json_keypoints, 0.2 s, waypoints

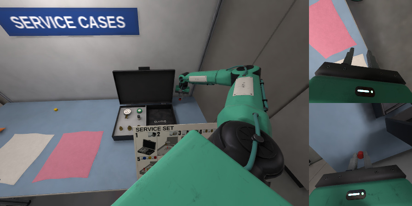R 506 -686 62, 0 -1 -100, 81 59 0, 19. L 545 357 211, 1 0 -100, -30 95 0, 40. Base. Head -40 43. Camera 118 -55 666, 56 -47 -68, -64 -76 0
{"right": {"points": [506.3, -685.4, 182.4, 490.8, -697.9, 62.5, 522.0, -674.9, 62.3]}, "left": {"points": [544.7, 356.9, 330.7, 536.3, 385.2, 210.6, 554.2, 328.1, 210.8]}, "base": [0.0, 0.0, 0.000], "head": [-0.700, 0.751]}

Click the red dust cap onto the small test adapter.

{"right": {"points": [494.8, -674.9, 218.9, 481.9, -684.9, 99.0, 506.8, -666.6, 98.8]}, "left": {"points": [544.6, 357.2, 330.7, 536.3, 385.3, 210.6, 554.3, 328.1, 210.9]}, "base": [0.0, -0.1, 0.000]}
